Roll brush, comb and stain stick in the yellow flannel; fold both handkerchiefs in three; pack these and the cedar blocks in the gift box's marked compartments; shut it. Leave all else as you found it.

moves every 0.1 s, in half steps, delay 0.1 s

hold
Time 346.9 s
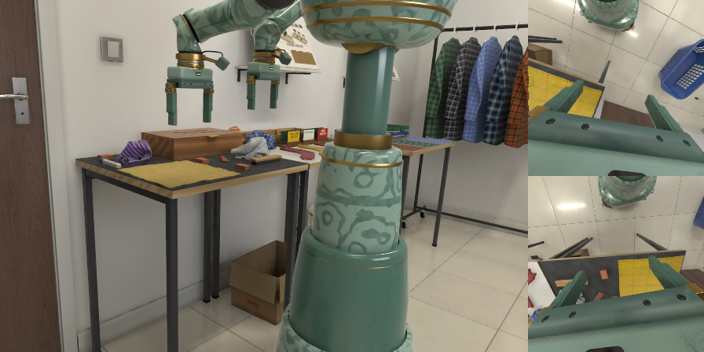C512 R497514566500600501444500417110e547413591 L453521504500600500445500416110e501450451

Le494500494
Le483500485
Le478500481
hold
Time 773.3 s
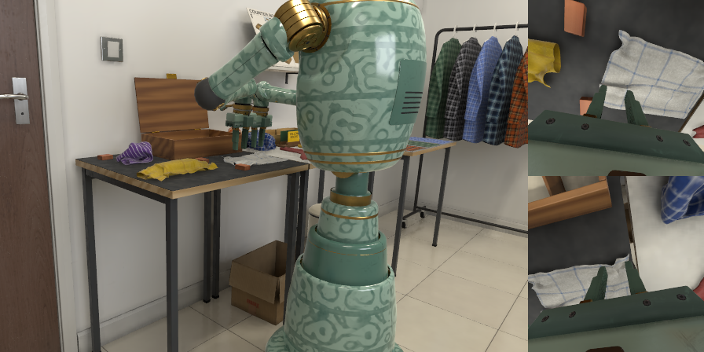C512 R494560672496600504567500575032e569507667 L479555622495600505567500574033e460504551

R499510498496500498500 L525514475498500497500
R499510498 L517522482
R499510498 L509530487499500498500
R500512500 L501534494
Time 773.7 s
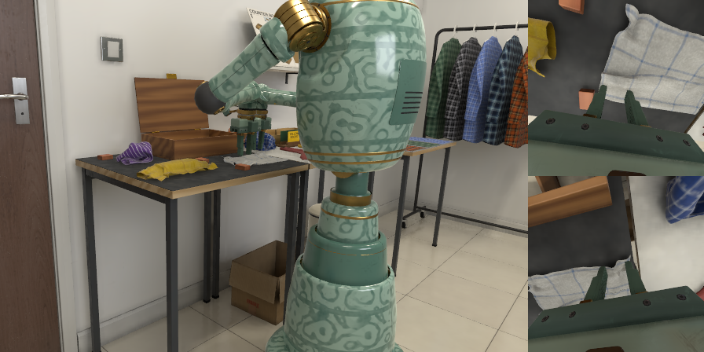C512 R494563672497600503567500575032e568508667 L483559618497600503567499574033e461507548

R500512500 L497532502
R500512500 L489520512
R500510500 L479508520
R500510500 L478504521
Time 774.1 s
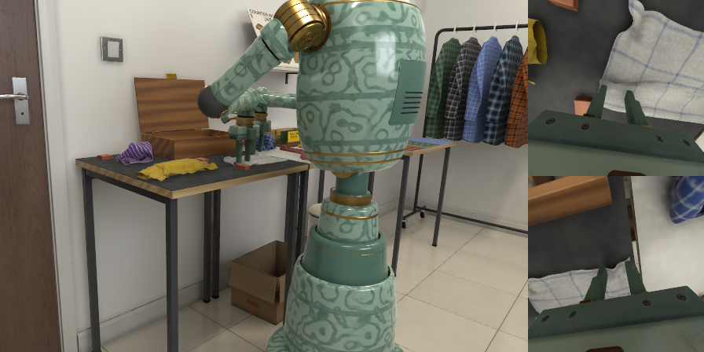C512 R494565672497600503567500575032e568509666 L481565619498600503567500574033e463509547

R500508500 L480502517
R500504500 L484500512
R502502499 L489498509
R502502499 L496498505
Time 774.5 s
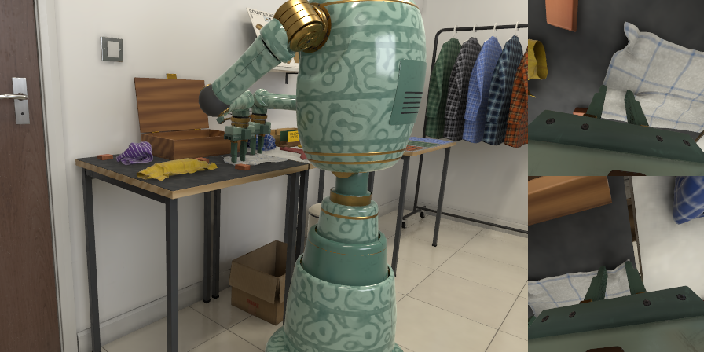C512 R494567672497600503567500575032e568509665 L477566622498600503567500574033e464508550

hold
L500500500
R500498500
hold
R500500500 L502502499
R500502500
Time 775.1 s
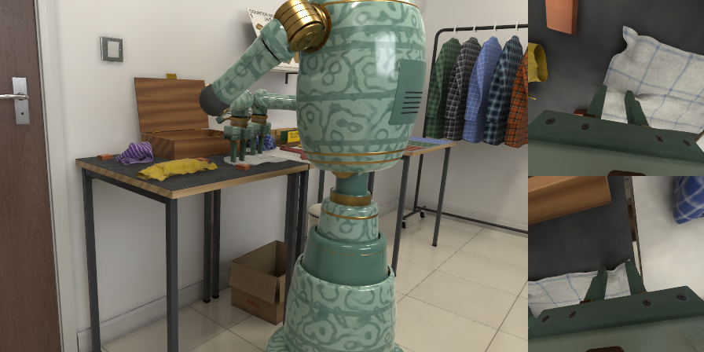C512 R494568672497600503567500575032e568509665 L477566623498600503567499574033e464508550

R502504499 L500504500
R502504499 L500504500
R500502500 L500504500
R500502500
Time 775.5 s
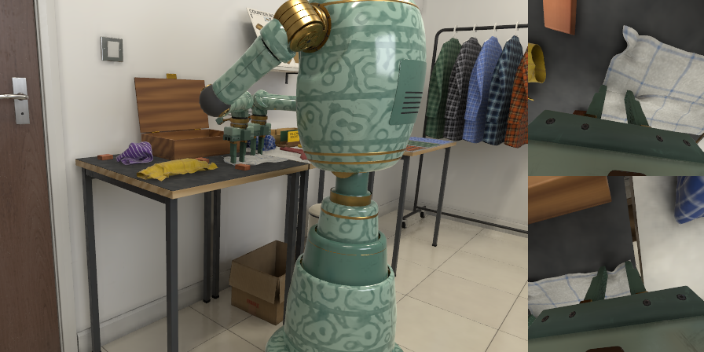C512 R494568672497600503566500575032e568509665 L477567623498600503567499574033e464509551

hold
L502500499
hold
hold
L497488502498500501500
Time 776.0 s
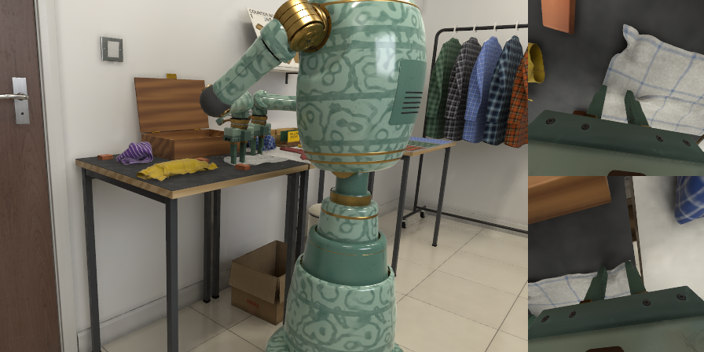C512 R494568672497600503566500575032e568509665 L477567623498600503567499574033e464509550

L492478505
L485472517
L477470524
L473474531
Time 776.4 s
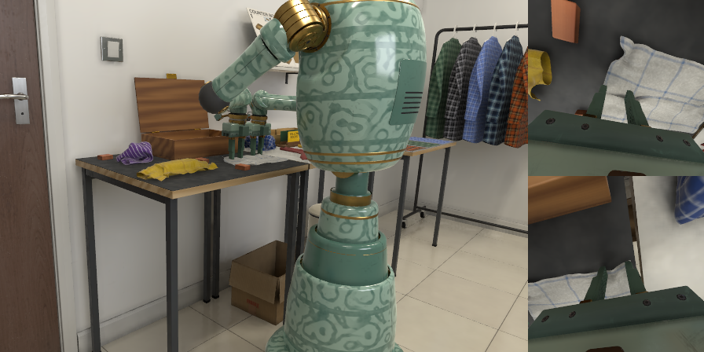C512 R494568672497600503566500575032e568509665 L474562626497600502567500574033e463507552

L470480535
L469490536
L470496538
L472500534
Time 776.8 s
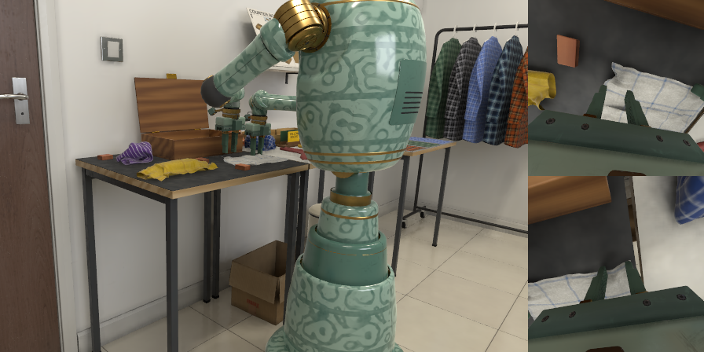C512 R494568672497600503567500575032e568509665 L467559633498600502567500574033e464502559

L477502531
L483502522
L488500515
L493500507
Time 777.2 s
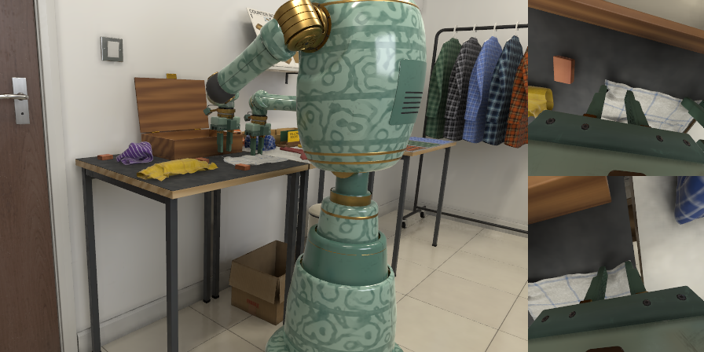C512 R494568673497600503567500575032e568509665 L463560639498600502567500574033e467500566

hold
hold
R500502500499500498497
hold
R500504500500500500497
